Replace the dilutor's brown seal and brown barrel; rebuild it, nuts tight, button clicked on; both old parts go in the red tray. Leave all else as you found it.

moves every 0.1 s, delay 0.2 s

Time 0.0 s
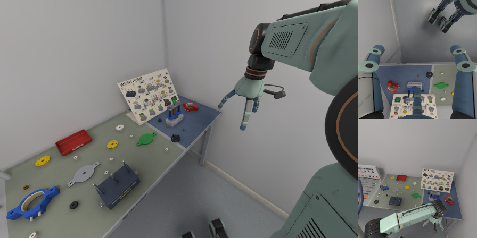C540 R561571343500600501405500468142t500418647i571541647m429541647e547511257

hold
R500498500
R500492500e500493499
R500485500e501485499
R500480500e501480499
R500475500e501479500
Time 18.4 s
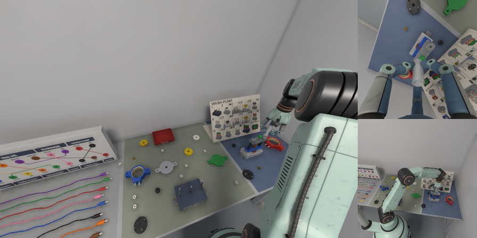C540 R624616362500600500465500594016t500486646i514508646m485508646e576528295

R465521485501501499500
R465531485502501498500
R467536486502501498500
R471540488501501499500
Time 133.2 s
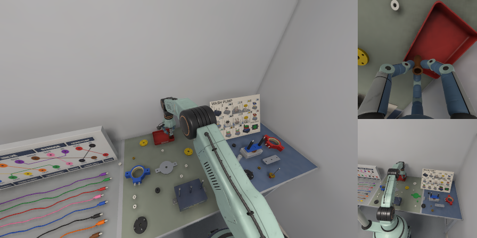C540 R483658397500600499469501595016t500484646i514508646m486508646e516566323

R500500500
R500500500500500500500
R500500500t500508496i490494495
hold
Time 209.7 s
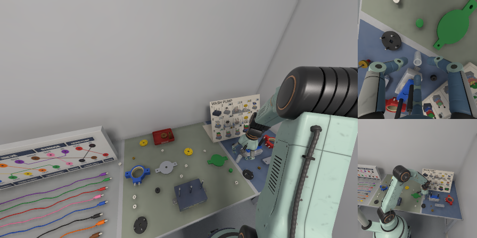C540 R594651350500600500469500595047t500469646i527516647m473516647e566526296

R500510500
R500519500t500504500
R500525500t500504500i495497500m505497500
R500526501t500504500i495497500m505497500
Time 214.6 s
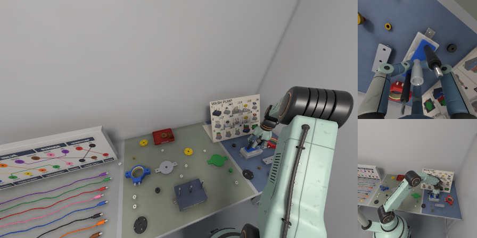C540 R622652367500600500469500595016t500483646i513508647m487507647e582542308

hold
hold
hold
Rt500507497i487495494m513494493
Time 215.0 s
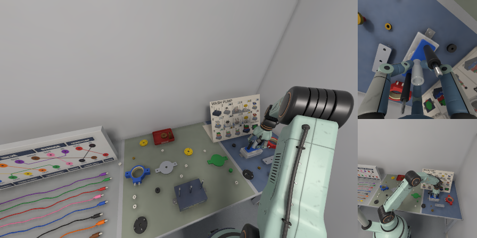C540 R622652367500600500469500595016t500483646i513508647m486507647e581541307

Rt500503499i495498498m505498498
Rt500499500i501500500m499500500
Rt500497500i503502500m498501500
Rt500495500i504503500m496502500
Rt500492500i508505499m493505499
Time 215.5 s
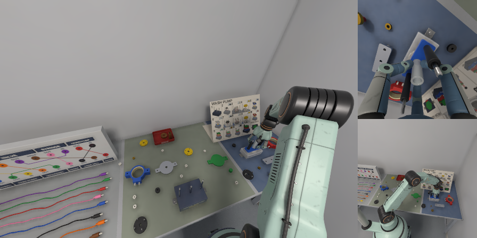C540 R622652367500600500469500595020t500481646i515508647m485508647e581541307

Rt500495500i506504499
Rt500498501i504502500m496503500
Rt500501500
hold
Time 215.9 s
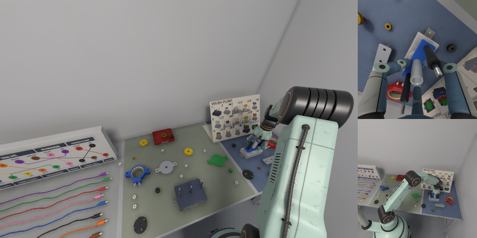C540 R622652367500600500469500595034t500475647i521512646m478512647e581541307

hold
R500486500t500504500i496497500m505497500
R500472500i495497500
R500463500t500504501
R501460497t500503499i495497498m505497498
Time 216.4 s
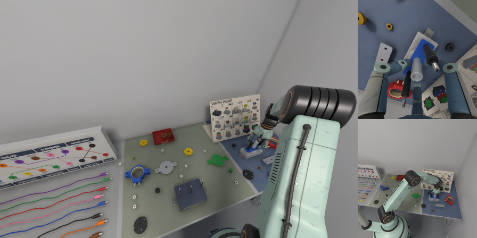C540 R622648367500600500469500595030t500478646i520511647m480512647e581540307

R505465485t500501500i499499500m501499500
R508475470500499500500i500501500
R510485457i501501501
R511495451
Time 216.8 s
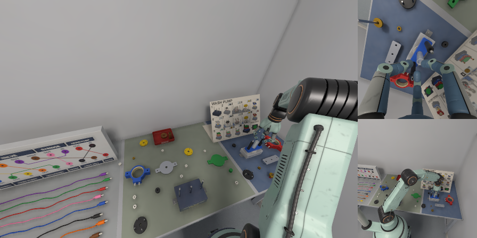C540 R623633362500600500469500595021t500481646i516509646m484509646e578533300

R512502449
R511508450
R510515452
R509520459
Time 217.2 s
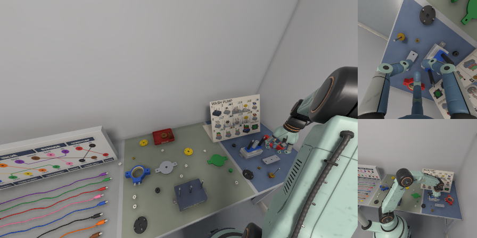C540 R628631341500600501468500595023t500480646i517510647m483509647e577525289

R506521472
R504519486
R502512495
R500504499
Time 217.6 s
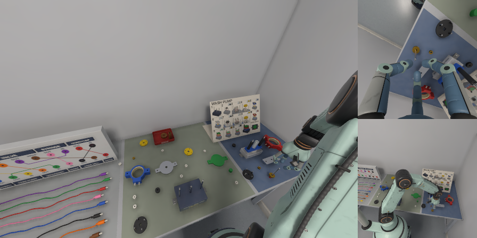C540 R632639326500600500468500595023t500480647i517510647m483509647e579522283

R499500500500500500500
hold
R500501500
R500507500
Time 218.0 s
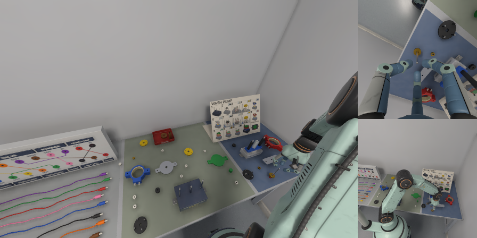C540 R632641325500600500468500595023t500480647i517510647m483509647e580523284

R500514500
R500517500
R499518500
R499516500
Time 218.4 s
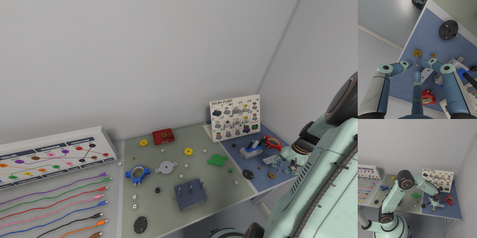C540 R632646325500600500469500595023t500480647i517510647m483509647e582525286

R499513499
R500507499
hold
hold
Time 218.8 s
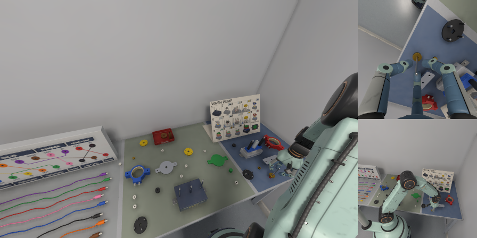C540 R632652325500600500468500595023t500480647i517510647m483509647e584527288

hold
Rt500506500i495497500m505497500
hold
hold
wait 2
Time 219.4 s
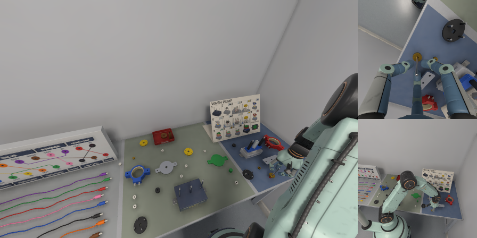C540 R632652325500600500468500595016t500485647i514508647m486508647e584527288

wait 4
Rt500506500i495497500m505498500
hold
hold
Rm503498499
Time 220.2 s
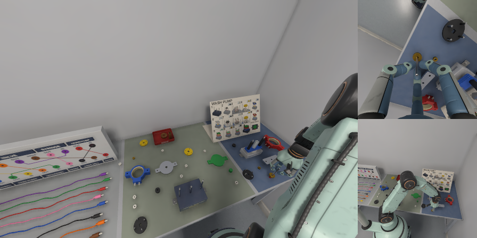C540 R632652325500600500468500595005t500490647i509505647m491506647e584527288

Rt500503499i497498498m505496498
Rt500504499i496497498m506495497
Rt500506498i495497497m507494496
Ri494496496m508493494
Rt500507497i493496496m509493494
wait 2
R499487503
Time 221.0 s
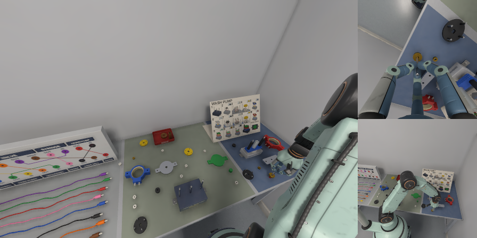C540 R632652325500600500468500595002t500491647i508504647m492504647e584527288

R498473509
R496463520
R494461530
R492462537
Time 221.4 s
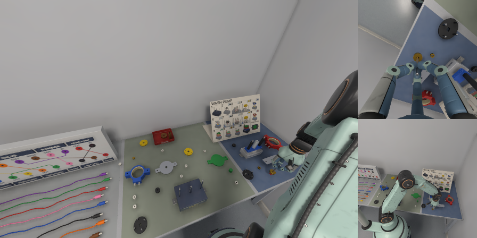C540 R631644328500600500468500595002t500491648i508504647m492504647e582525287

R491465540
R491468542
R490470544
R490473545
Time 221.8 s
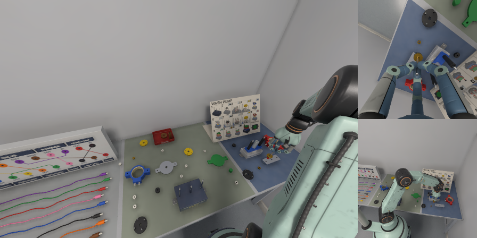C540 R627626346500600500469500595002t500491648i508504647m492504647e576524289

R491478543
R493489533
R495498523
R497502511
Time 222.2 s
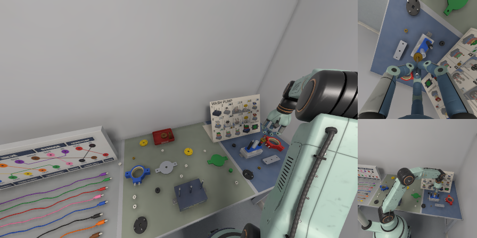C540 R623617364500600500468500595002t500491648i508504647m492504647e576529296

R500501503501501500500
hold
hold
hold
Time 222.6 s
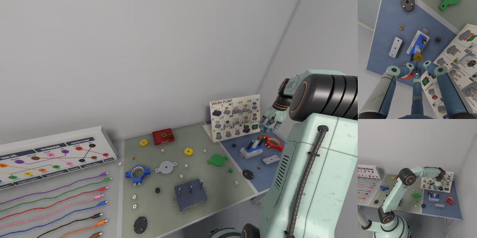C540 R622618367500600500469500595002t500491648i508504647m492504647e576530298

hold
hold
R500502500499500500500
R500504500498500499500
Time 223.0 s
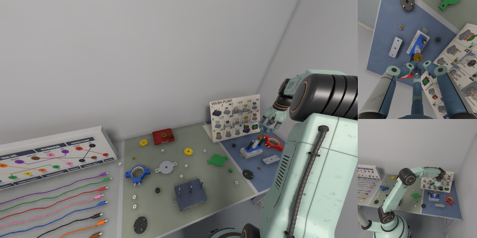C540 R622618367500600500469500595002t500491648i508504647m492504647e576530297

R500505501
R500504501499500499500
R500504500498500499500
R500503500
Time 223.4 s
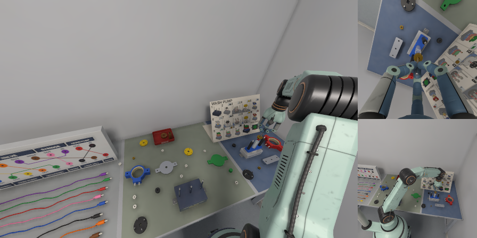C540 R622620367501600498469502595002t500491648i508504647m492504647e576531299

R500502501
R500501500
R500501500
R500501500
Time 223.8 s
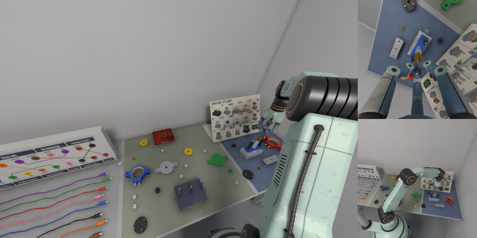C540 R622621367502600497469504595002t500491648i508504647m492504647e576532300

hold
hold
hold
hold
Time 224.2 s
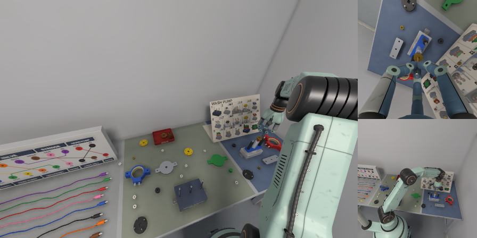C540 R622621367502600497469504595002t500491648i508504647m492504647e576532300

R499501499
hold
R499501499
R499501499
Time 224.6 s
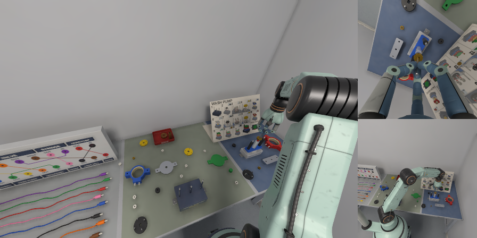C540 R622621367502600497469504595002t500491648i508504647m492504647e576532300

R498501499
R499501500
R500502500
R500502500
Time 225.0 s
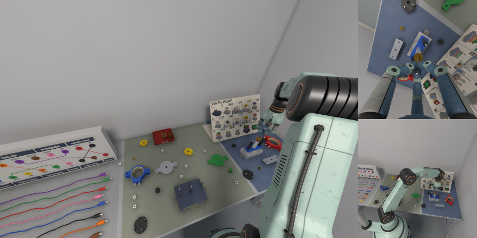C540 R622622366502600497469504595002t500491648i508504647m492504647e576532299

R500502500
hold
hold
hold
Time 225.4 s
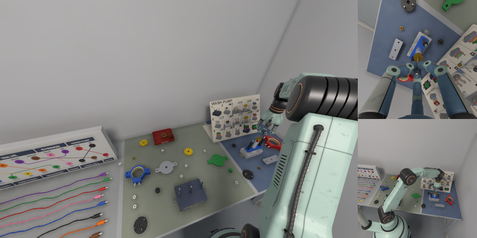C540 R622623366502600497469504595002t500491648i508504647m492504647e576532300

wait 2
R501504500
R501508500
R501509499
R500508499
R499514500501500500500
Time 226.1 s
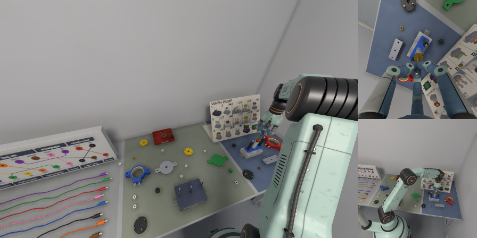C540 R622625367502600497469504595002t500491648i508504647m492504647e577533300

R499521501502500501500
R500521501502500501500
R500516500502500501500
R500509500
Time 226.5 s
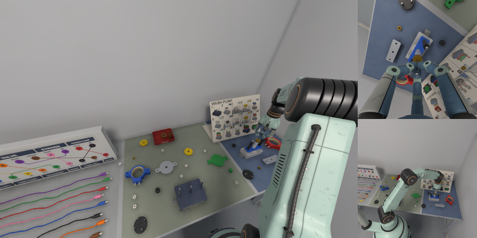C540 R622632367501600498469502595002t500491648i508504647m492504647e578534302

R500503500
hold
hold
hold
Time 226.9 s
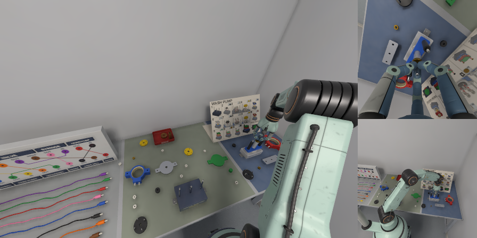C540 R622635367500600500469500595002t500491648i508504647m492504647e578535302

R500502500
R500504500
R500505500
R500505500
R499507500t500501498i498500499m501500499
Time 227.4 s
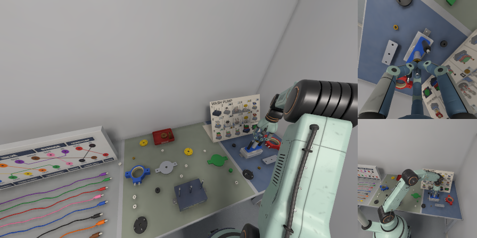C540 R622636367500600500469500595002t500492647i508504647m492504647e578535302

R499509500m502499499
R500509500t500501497i497499499
R500511500t500503497i496499499m504499499
R500513500t500504498i495499499
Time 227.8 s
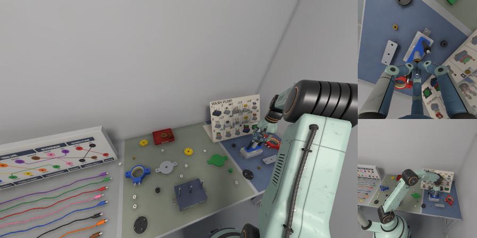C540 R622637367501600500469500595002t500491646i508504646m492504646e579535303

R500514499t500506500i494499500m506499500
R501500500
Rt500503502i500501501m502500501
Rt500503500
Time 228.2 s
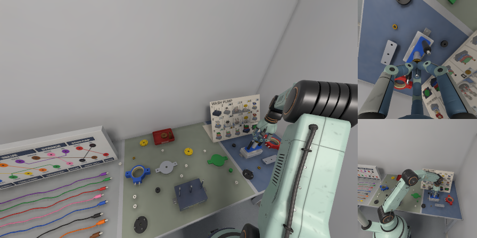C540 R622638367501600501469500595002t500491647i507504647m492505647e579536303

Rt500503499i499498497m504497497
Rt500504496i498497496m504496495
Rt500504495i498497496
R499501500t500504493i496496495m504495494
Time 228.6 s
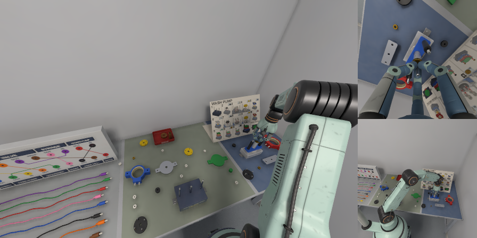C540 R622637367500600500469500595003t500492648i509505647m492505647e579536303

R499499499
R500497499
hold
hold
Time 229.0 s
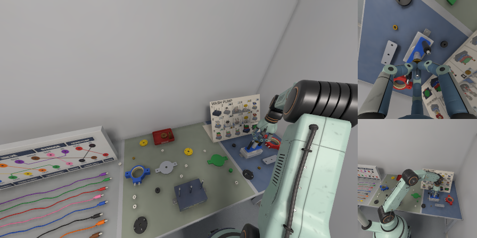C540 R622637367500600500469500595002t500491644i508504644m492504644e579536303

R500499500
hold
hold
R500497500t500501503i499500502m501500502
R500493500t500501501i499500501m500500501
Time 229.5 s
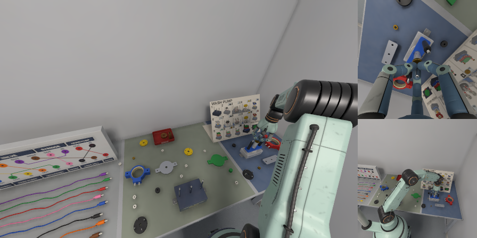C540 R622637367500600500469500595002t500491644i508504644m492504644e579535302

R500491500t500500499i500500499m500500499
R500492500t500498497i502501498m498501498
R500495500t500497499
Rt500498500i502501500
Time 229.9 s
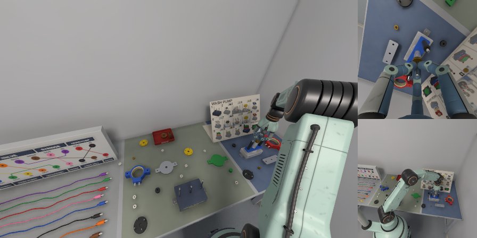C540 R622634367500600500469500595004t500490645i509505645m491505645e578534302

Rt500498501i503502501m497502501
Rt500497502i504502502m496502502
R500498500t500491502i509505502m492505502
R500488500t500479502i518511502m482511502
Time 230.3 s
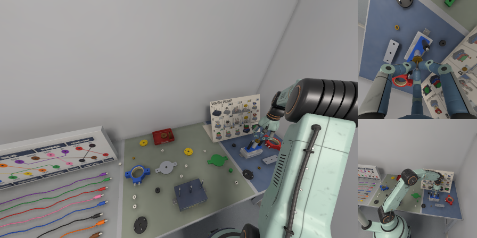C540 R622633367500600500469500595010t500487644i511506645m489506644e578534301

R501478500t500475501i521513501m479513501
R507477496
R516484490
R528498484
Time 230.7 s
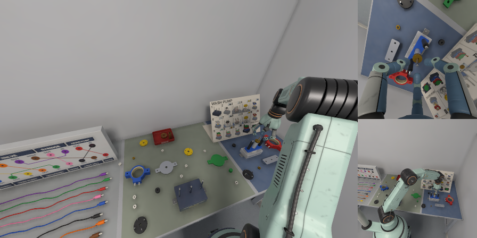C540 R622628367500600500469500595044t500469647i525515647m475515647e577533300

R535513480
R535527479
R530536482
R523543486
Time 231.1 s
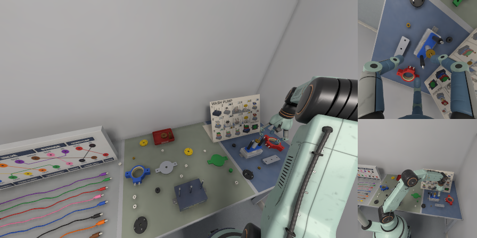C540 R633627360500600500469500595065t500460647i535520647m465520647e582533298

R517546490
R511547493500501500500
R507547495
R504536498
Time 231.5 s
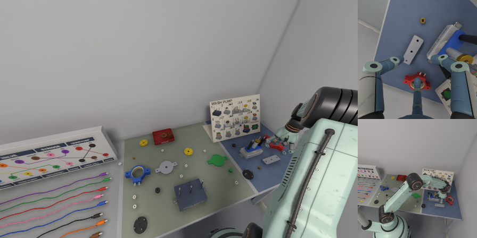C540 R644644354500600500469500595065t500460647i535520647m465520647e591540300

R501524499
R500512499
hold
R500500500
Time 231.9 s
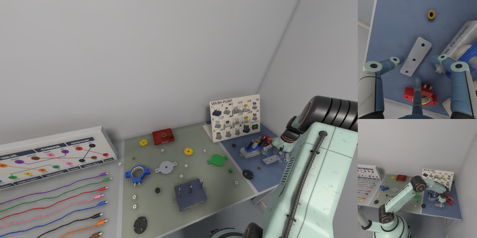C540 R646661353500600500470500595065t500460647i535520647m465520647e596547304

hold
R500501500t500506500i495497500m505497500
R500506500500499500500t500502500i498499500m502499500
R500512500t500505499i494496499m506496499
R500512500500499500500t500505500i496497500m504497500
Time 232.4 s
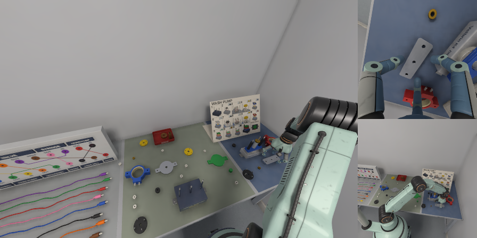C540 R646663353500600500470500595059t500463647i532519647m468519647e596548305

R500510500i496497500
R500506500t500504500i496498500m504498500
Rt500501500i499500500m501500500
Rt500504499i495497499m505497499
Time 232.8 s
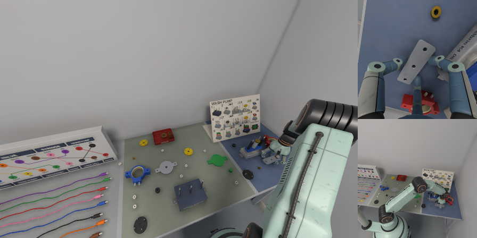C540 R646667353500600500469500595050t500467647i528516647m471517647e597550306

Rt500508498i492494497m508495497
Ri492494497m508494497
Rt500510497i493494497m507494497
Ri495494498m505494498
hold
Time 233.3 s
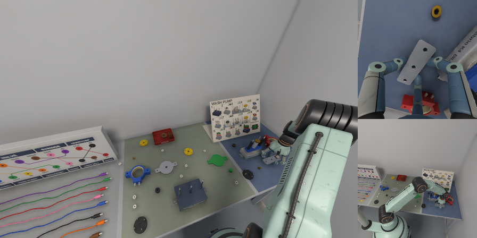C540 R646667353500600500469500595044t500467647i524515645m476515645e597550306

Rt500509498m504494499
hold
R500498500i494495498m506495498
R500488500
R500475500
